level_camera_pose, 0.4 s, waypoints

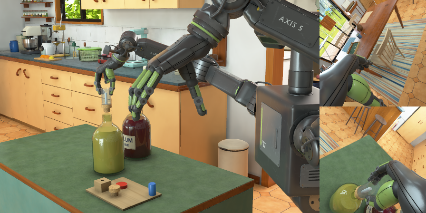R -216 317 1672, -2 100 -3, -82 0 57, 29, tips 12 23 124, 24 67 125, 7 68 125, -10 43 56, -22 41 51. L 14 180 757, 0 100 0, 100 0 10, 96, tips 15 12 123, 21 -106 124, 4 -106 125, -13 -107 122, -28 -104 102. Base. Camera 643, 0 22 98, 100 2 0
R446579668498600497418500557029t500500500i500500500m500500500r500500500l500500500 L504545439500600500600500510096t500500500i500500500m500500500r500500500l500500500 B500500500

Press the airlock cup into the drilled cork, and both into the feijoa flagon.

R446581668498600497417500556014t500518495i499491498m499492497 L503545439500600500600500510096
